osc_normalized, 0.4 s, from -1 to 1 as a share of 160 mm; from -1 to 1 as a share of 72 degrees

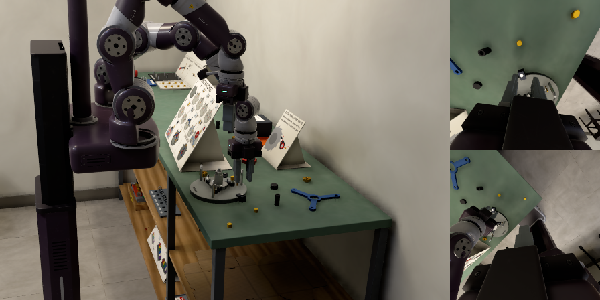R 310 -236 300, 0 0 -100, -61 -79 0, 0. L 407 -113 90, 0 0 -100, -100 3 0, 30. Base. Camera -170 -1611 756, 31 89 -34, 95 -31 4

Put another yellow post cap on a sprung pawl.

[0.001, -0.003, -0.001, 0.000, 0.000, 0.000, 0.99, 0.140, -0.330, -0.227, 0.002, 0.001, -0.033, 0.37, 0.000, 0.000, 0.000]
